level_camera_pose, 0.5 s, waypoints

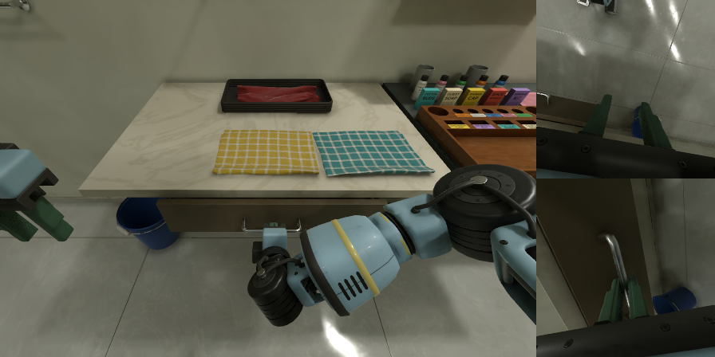R 13 493 312, 0 49 87, 0 87 -49, 10. L -303 268 169, 0 100 0, -100 0 0, 40. Base. Head 0 45. Camera 1202, 0 71 71, 100 0 0
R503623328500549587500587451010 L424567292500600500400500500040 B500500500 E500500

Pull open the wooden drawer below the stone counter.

R503623316500550587499587450000
